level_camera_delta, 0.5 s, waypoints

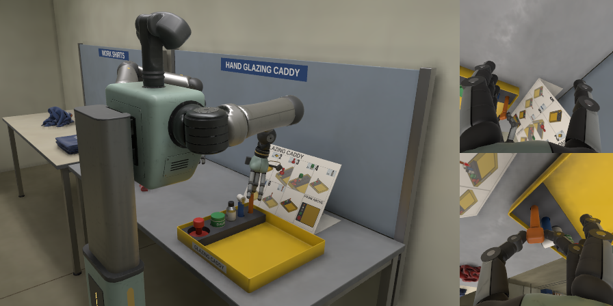R 99 625 1491, -22 97 -3, 5 -2 -100, 23, tips 0 -23 144, 23 77 145, 0 18 146, -23 84 143. L -107 534 1687, 13 98 11, 35 -15 92, 126, tips 0 76 145, 23 -74 147, 0 -74 147, -23 -74 147. Base. Camera 772, 0 30 95, 100 -1 0

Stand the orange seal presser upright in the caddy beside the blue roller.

R500520500500500500485t500522491i500500500m500466482r500505497 L500500500 B500500500
